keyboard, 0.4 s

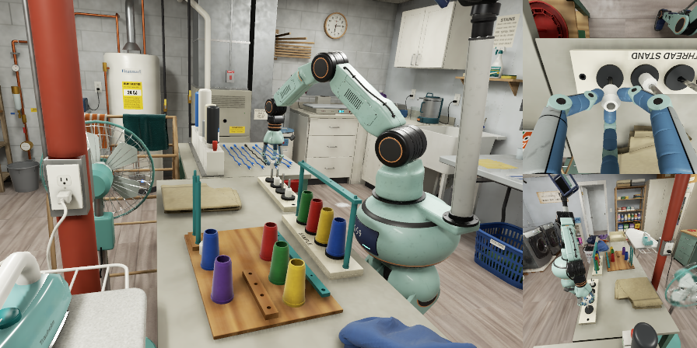R 73 409 1527, 0 100 0, -24 0 -97, 20, tips 0 -17 146, 17 10 146, -15 9 146. Base. Camera 525, 2 29 96, 100 -5 0

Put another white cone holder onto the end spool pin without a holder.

> f46 x15 thumb 0 -1 1 index 2 1 1 middle -1 2 1
